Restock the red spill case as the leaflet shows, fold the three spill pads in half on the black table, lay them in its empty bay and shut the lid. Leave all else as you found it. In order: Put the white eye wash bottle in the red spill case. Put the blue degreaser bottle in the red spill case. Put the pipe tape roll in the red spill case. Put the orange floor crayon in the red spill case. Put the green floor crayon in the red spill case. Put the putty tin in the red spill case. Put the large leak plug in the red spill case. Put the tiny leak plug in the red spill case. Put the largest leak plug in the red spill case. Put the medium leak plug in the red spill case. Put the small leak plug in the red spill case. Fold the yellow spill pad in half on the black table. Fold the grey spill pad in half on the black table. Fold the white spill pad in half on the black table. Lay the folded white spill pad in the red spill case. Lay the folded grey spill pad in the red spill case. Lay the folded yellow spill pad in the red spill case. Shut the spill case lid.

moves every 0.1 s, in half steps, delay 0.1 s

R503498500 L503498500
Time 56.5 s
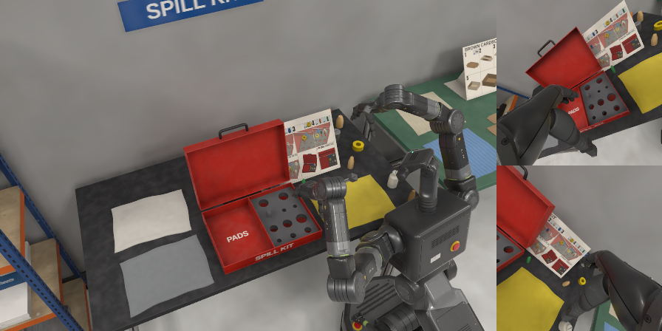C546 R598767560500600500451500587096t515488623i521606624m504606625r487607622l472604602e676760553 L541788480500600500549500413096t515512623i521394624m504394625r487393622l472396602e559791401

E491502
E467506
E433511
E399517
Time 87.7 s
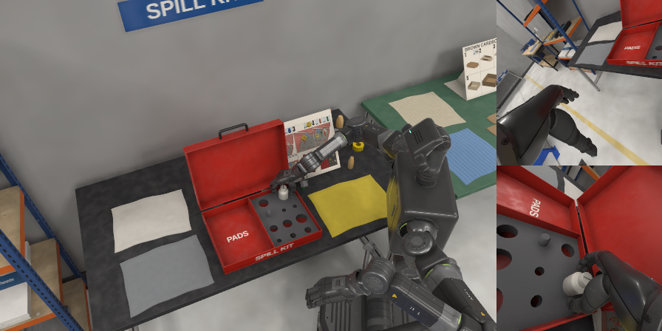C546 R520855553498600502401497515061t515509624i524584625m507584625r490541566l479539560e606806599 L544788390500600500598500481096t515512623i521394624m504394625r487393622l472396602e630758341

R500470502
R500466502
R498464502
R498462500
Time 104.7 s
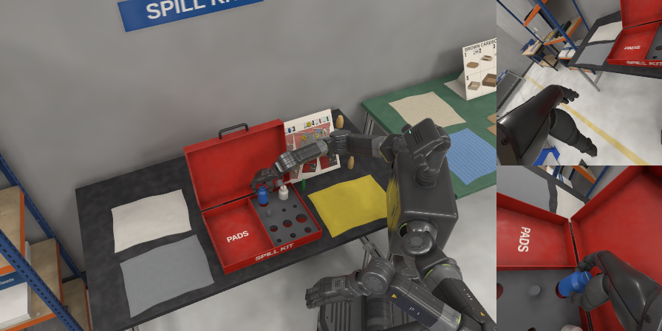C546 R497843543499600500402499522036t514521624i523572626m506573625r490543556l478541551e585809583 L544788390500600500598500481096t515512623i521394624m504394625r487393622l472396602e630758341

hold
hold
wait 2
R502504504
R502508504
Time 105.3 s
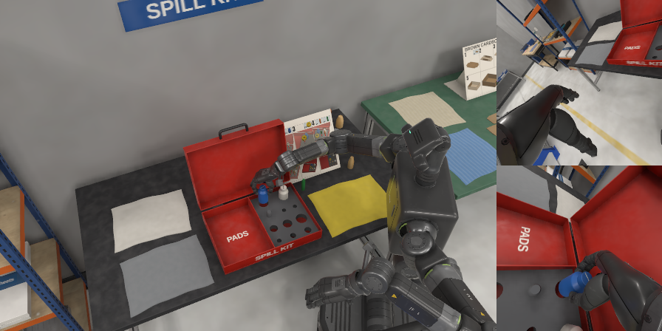C546 R497844544499600500402499522036t514521624i523572626m506572625r490543556l478541551e585810584 L544788390500600500598500481096t515512623i521394624m504394625r487393622l472396602e630758341

R502510502502500502500
R502510502
R502512502
R502512502500500502500
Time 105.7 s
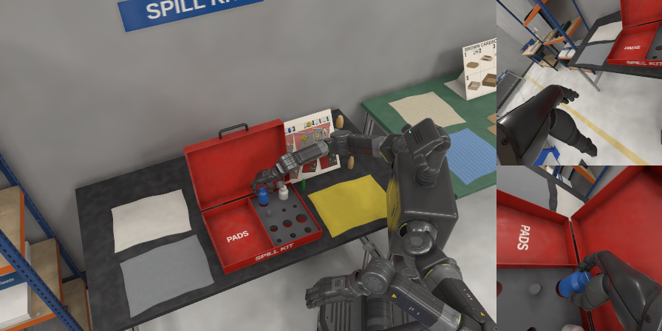C546 R497846544498600501402498522036t514521624i523572626m506572625r490543556l478541551e586811584 L544788390500600500598500481096t515512623i521394624m504394625r487393622l472396602e630758341

R500512502
R500510502
R500510502
R500510502
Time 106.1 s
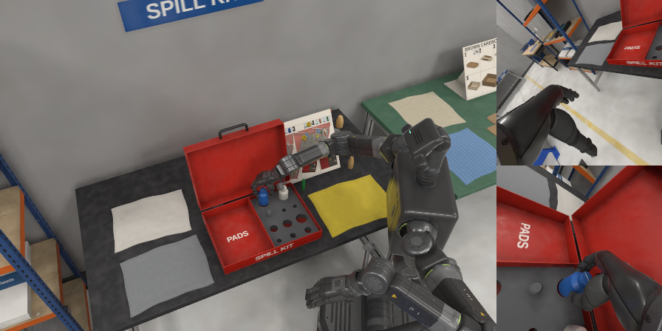C546 R497848544498600501402498522036t514521624i523572626m506572625r490543556l478541551e587812584 L544788390500600500598500481096t515512623i521394624m504394625r487393622l472396602e630758341

R500512502
R500512502
R500510502
R500510502
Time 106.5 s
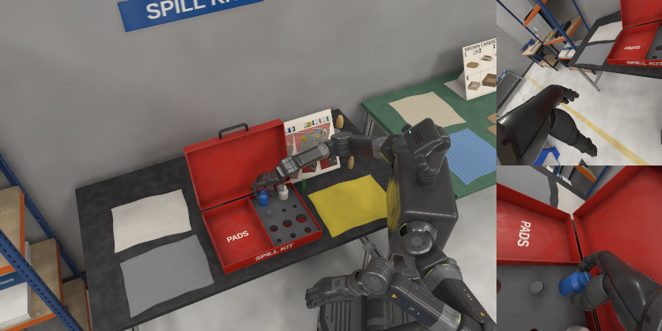C546 R497851544498600501402498522036t514521624i523572626m506572625r490543556l478541551e587813583 L544788390500600500598500481096t515512623i521394624m504394625r487393622l472396602e630758341

R500510502
R500512500
R500510502
R500510502
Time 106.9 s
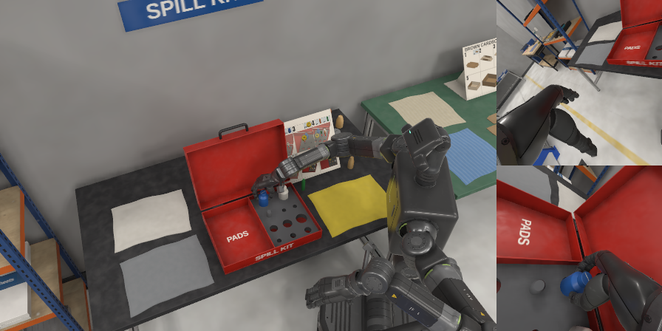C546 R497853544498600501402498521036t514521624i523572626m506572625r490543556l478541551e588814583 L544788390500600500598500481096t515512623i521394624m504394625r487393622l472396602e630758341

R500510502
R500512502
R500512502
R500510502
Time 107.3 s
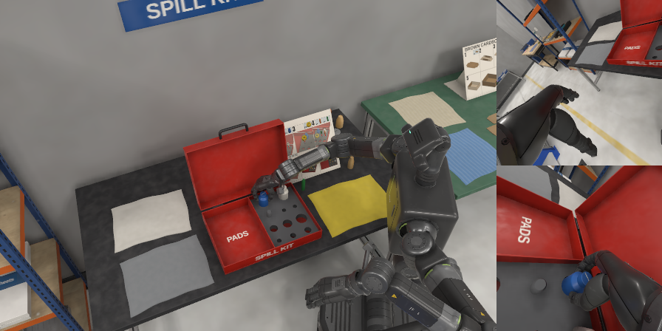C546 R497855544498600501402498522036t514521624i523572626m506572625r490543556l478541551e588815583 L544788390500600500598500481096t515512623i521394624m504394625r487393622l472396602e630758341

R500506500
hold
hold
R500500502
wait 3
R500498502
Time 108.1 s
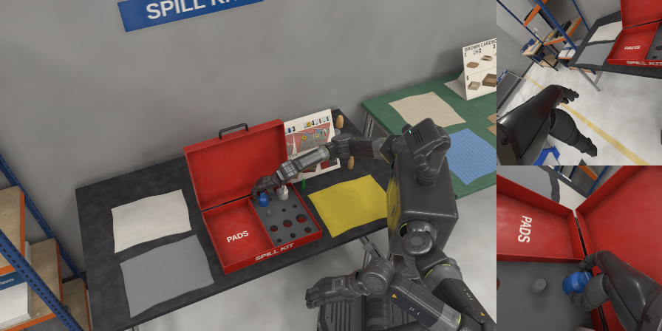C546 R497856544498600501402498522036t514521624i523572626m506572625r490543556l478541551e588815583 L544788390500600500598500481096t515512623i521394624m504394625r487393622l472396602e630758341

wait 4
R500500502t501513498i500493499m500494499
Rt500501500i500499500m500499500
Rt500499500i500501500m500501500
Rt500499500i499502500m500502500
Rt500498500i499502500m500502500
Rt500498500i500503500m500503500
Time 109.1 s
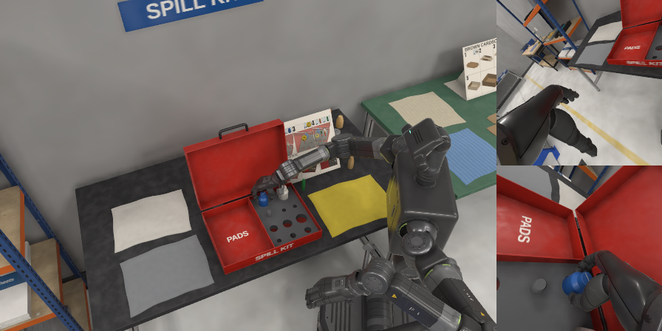C546 R497856544498600501402498522041t514518624i523574626m506575625r490543556l478541551e588815583 L544788390500600500598500481096t515512623i521394624m504394625r487393622l472396602e630758341

Rt501492500i500509500m500508500r500499502l500500502
Rt501491500i501510500m500509500r500498506l500499503
Rr500499505l501498506
hold
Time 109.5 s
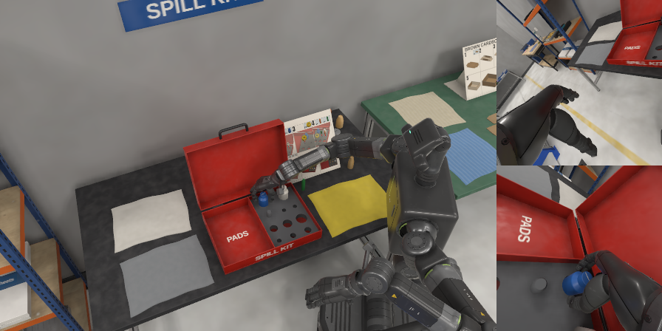C546 R497856544498600501402498522060t515510624i523584626m506584625r490541561l479540555e588815583 L544788390500600500598500481096t515512623i521394624m504394625r487393622l472396602e630758341

Rt500499500r500500502l500500503
Rr500500502l500500502
Rr500500502l500500502
Rr500500502
Rr500500502
hold
R500496502r500499501l501500501
R500492500r500499501
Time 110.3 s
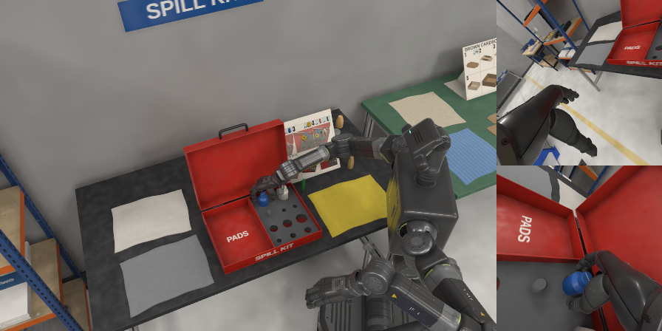C546 R497856544498600501402498522061t515509624i523585626m506584625r490541565l479539559e588815583 L544788390500600500598500481096t515512623i521394624m504394625r487393622l472396602e630758341

R500484500
R500476502
R500468502
R500464504
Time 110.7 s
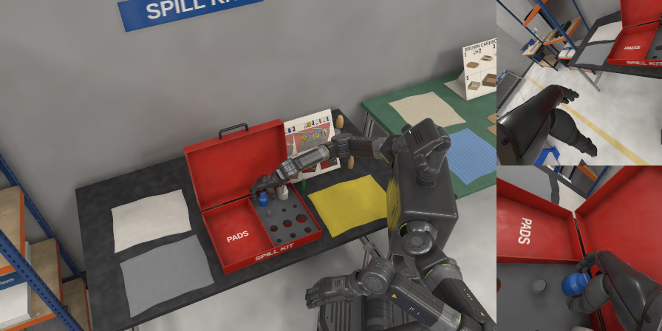C546 R497852544497600501402497521061t515509624i523585626m506584625r490540566l479539560e587813583 L544788390500600500598500481096t515512623i521394624m504394625r487393622l472396602e630758341

R500462502
R500462502
R500468502
R500474502
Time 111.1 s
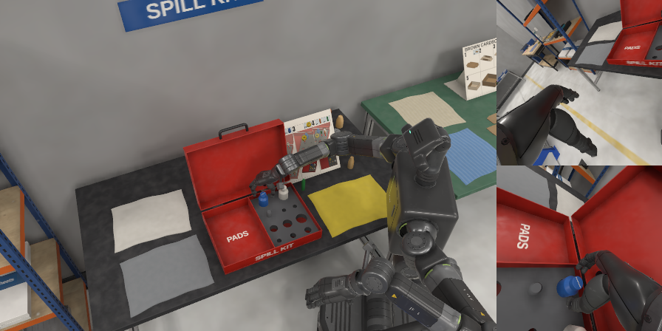C546 R497846544497600501402497521061t515509624i523585626m506584625r490540566l479539560e586811584 L544788390500600500598500481096t515512623i521394624m504394625r487393622l472396602e630758341

R500482502
hold
hold
hold
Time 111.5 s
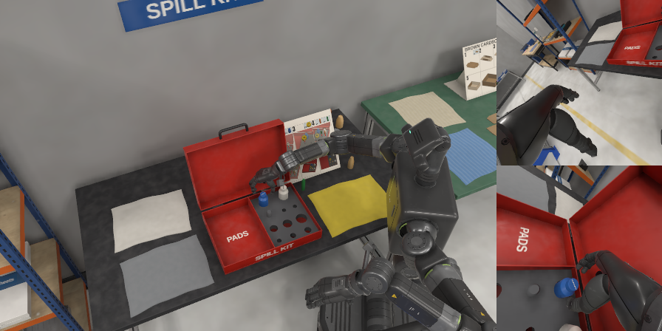C546 R497843544498600501402497522061t515509624i523585626m506584625r490540566l479539560e586810584 L544788390500600500598500481096t515512623i521394624m504394625r487393622l472396602e630758341

hold
hold
hold
R500502502
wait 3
R506488502t500497500i500503500m500503500
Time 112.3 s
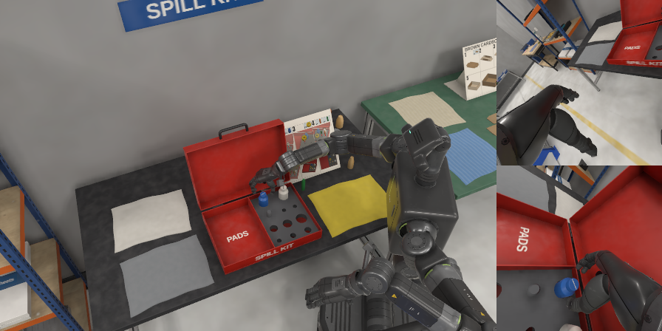C546 R497843544498600501402498522061t515509624i523585626m506584625r490540566l479539560e586810584 L544788390500600500598500481096t515512623i521394624m504394625r487393622l472396602e630758341

R514478502t500492500i500508500m500508500
R526466505
R536462509
R553462516
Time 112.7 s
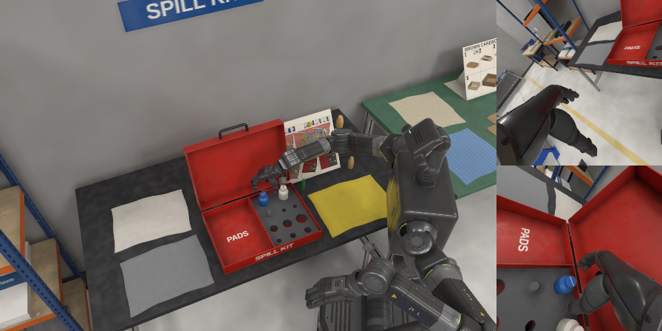C546 R502837545497600501402497522076t515502625i524592626m506592625r490540566l479539560e588809586 L544788390500600500598500481096t515512623i521394624m504394625r487393622l472396602e630758341

R567466526
R579478535500498498500e562480552
R586484541
R588488545
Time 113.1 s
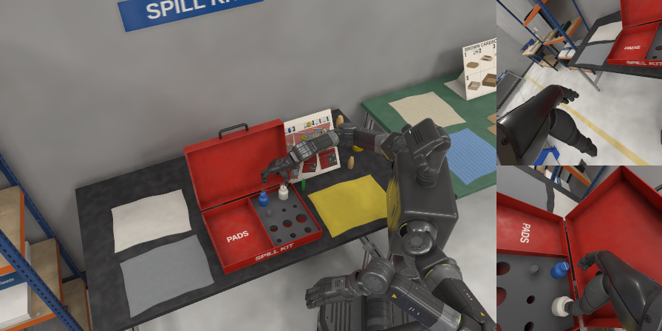C546 R517832551497600501402497521076t515501624i524593626m506592625r490540566l479539560e598806595 L544788390500600500598500481096t515512623i521394624m504394625r487393622l472396602e630758341

R590492545498498498500
R590492545
R590492545500498496500
R588490543500498496500
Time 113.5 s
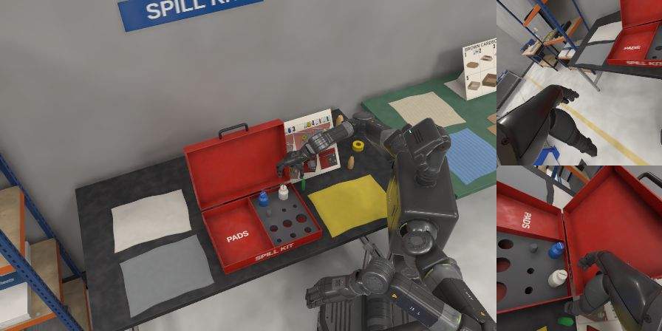C546 R533831559498600500402498520076t515501624i524593626m506592625r490540566l479539560e616800605 L544788390500600500598500481096t515512623i521394624m504394625r487393622l472396602e630758341

R586490543
R586492545
R586494547500498498500
R584496549
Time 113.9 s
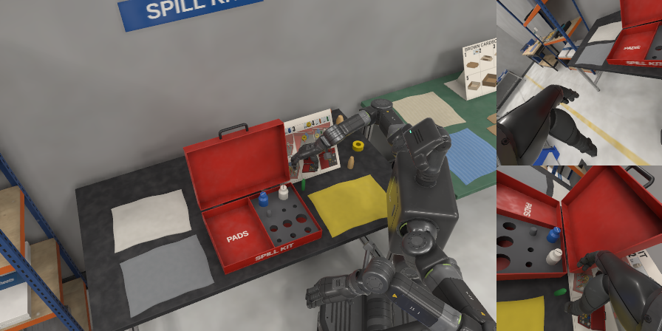C546 R549830568499600501402499519076t515501624i524593626m506592625r490540566l479539560e637786611 L544788390500600500598500481096t515512623i521394624m504394625r487393622l472396602e630758341

R582498551498502498500
R580500555
R578502557500504498500e599376464
R578504559500504500500
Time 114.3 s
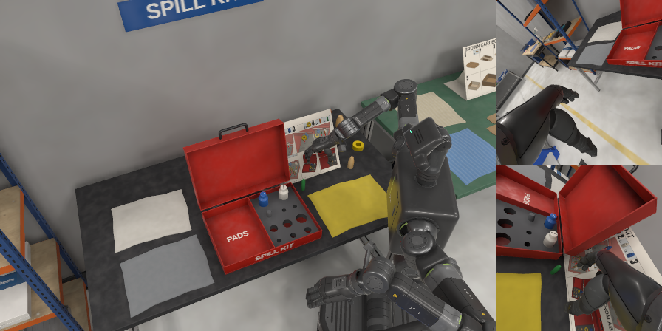C546 R565830578500600500402500520076t515501624i523593626m506592625r490540566l479539560e657761608 L544788390500600500598500481096t515512623i521394624m504394625r487393622l472396602e630758341

R578504559500504500500
R578504559500504500500
R578502559
R578502557500504500500
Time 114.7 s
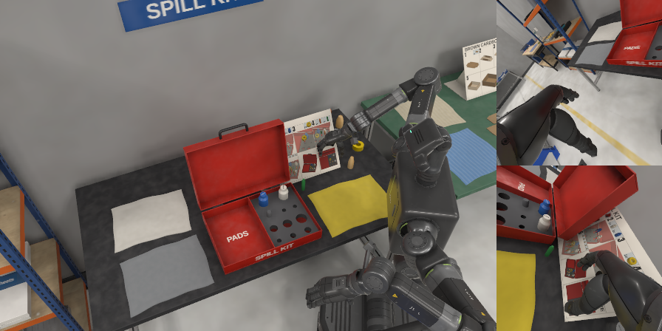C546 R580830589499600501403499522076t515501624i523593626m506592625r490540566l479539560e671743597 L544788390500600500598500481096t515512623i521394624m504394625r487393622l472396602e630758341

R578502557498504498500
R578504559498504498500
R578504561500504498500
R574506559500504500500
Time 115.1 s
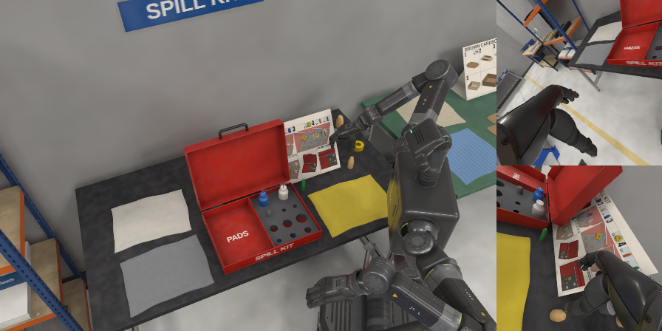C546 R597831602500600500403500525076t515501624i524593626m506592625r490540566l479539560e672728587 L544788390500600500598500481096t515512623i521394624m504394625r487393622l472396602e630758341

R572508561500504500500
R566514566500506500500
R558520568500510500500
R553530574500512500500
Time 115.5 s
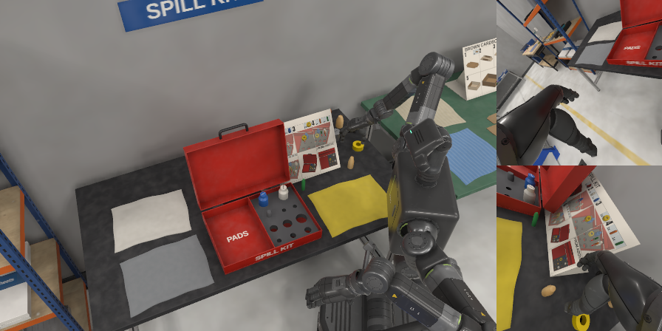C546 R610834615499600500405499530076t515501624i524593626m506592625r490540566l479539560e663719584 L544788390500600500598500481096t515512623i521394624m504394625r487393622l472396602e630758341

R549536578500514498500
R543538581500514498500
R539536577500514498500
R536532569500512500500
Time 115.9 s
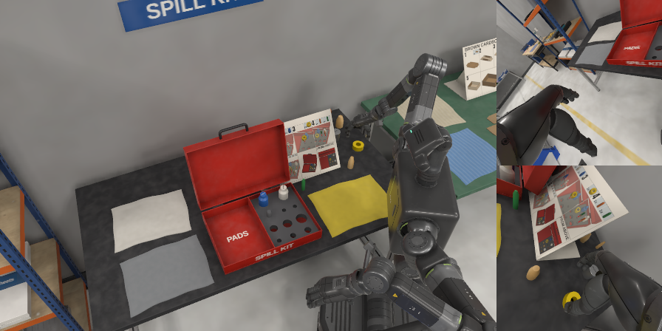C546 R617841628500600500407500537076t515501624i523593626m506592625r490540566l479539560e660725591 L544788390500600500598500481096t515512623i521394624m504394625r487393622l472396602e630758341

R530526559502510500500
R524518545502508500500
R515514531502506500500
R509508516
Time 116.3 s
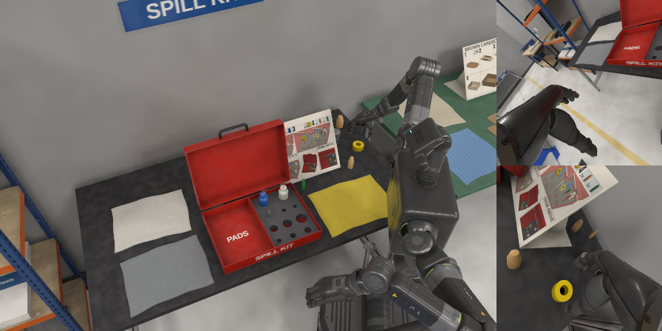C546 R623845638499600500410499543076t515501624i524593626m506592625r490540566l479539560e658730595 L544788390500600500598500481096t515512623i521394624m504394625r487393622l472396602e630758341

R500502506500502500500
hold
hold
hold
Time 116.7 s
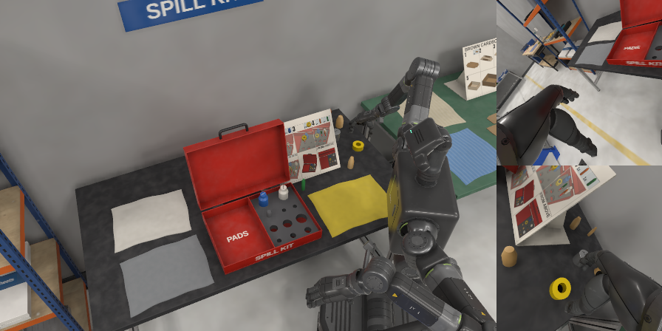C546 R623846639499600500410499543076t515501624i523593626m506592625r490540566l479539560e658731595 L544788390500600500598500481096t515512623i521394624m504394625r487393622l472396602e630758341

hold
hold
R496496498
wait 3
R498506498
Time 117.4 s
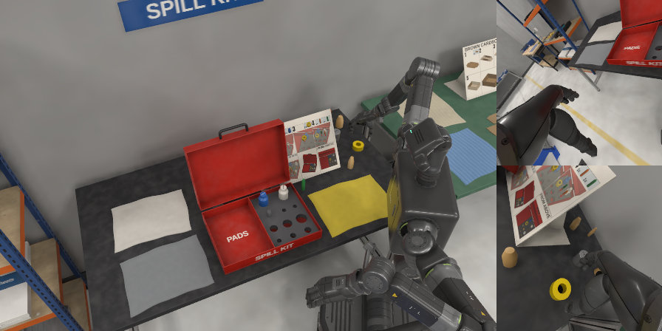C546 R622845638499600500410499543076t515501624i524593626m506592625r490540566l479539560e658730595 L544788390500600500598500481096t515512623i521394624m504394625r487393622l472396602e630758341

R498514498
R498524500
R498532500500500498500
R498542500
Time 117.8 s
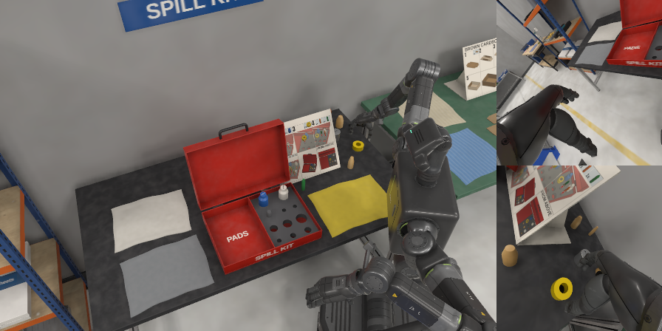C546 R623849638500600500410500543076t515501624i523593626m506592625r490540566l479539560e660734597 L544788390500600500598500481096t515512623i521394624m504394625r487393622l472396602e630758341

R496550498
R498552500
R498554498
R498548500
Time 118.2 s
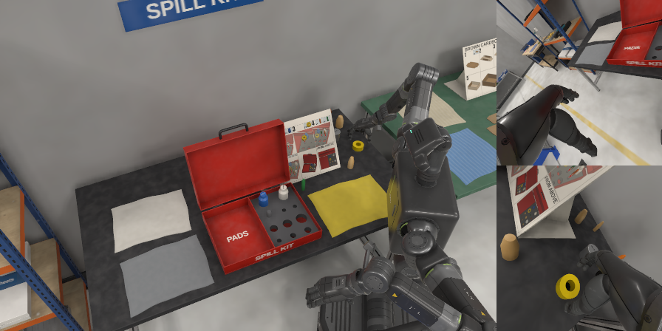C546 R622861638500600500410500543076t515501624i524593626m506592625r490540566l479539560e662742601 L544788390500600500598500481096t515512623i521394624m504394625r487393622l472396602e630758341

R498540500
R498528500
R498520500
R498510498
